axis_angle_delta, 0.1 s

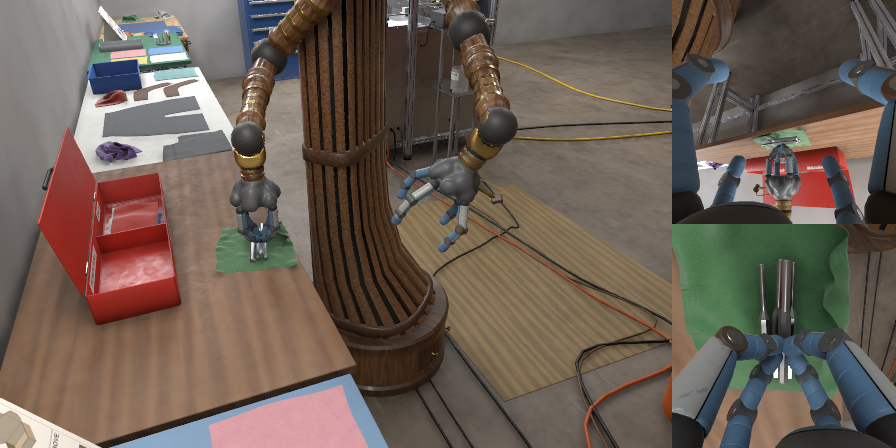R -84 -593 890, -2 2 -100, 99 -15 -2, 6, tips 0 -12 175, 10 0 173, 2 14 176, -13 -3 175. L 331 -480 983, -50 -14 -86, 78 -51 -37, 160, tips 0 89 179, 90 0 179, 0 -90 179, -90 0 179. Base. Camera 654 -1505 1599, -42 75 -51, 88 47 -3

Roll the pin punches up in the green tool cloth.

right position: 0.1 0.1 -0.2; rotation: -0.44 -0.52 -0.73 1.4; gripper: 0.6; thumb: 0.0 -0.3 0.1; index: 0.4 0.0 0.2; middle: -0.2 -0.1 -0.1; ring: 0.0 0.3 0.0
left position: 0.0 0.0 0.0; gripper: 15.9; thumb: 0.0 0.0 0.0; index: 0.1 0.0 -0.1; middle: 0.0 0.0 0.0; ring: 0.0 0.0 -0.1
base: 0.0 0.0 0.0
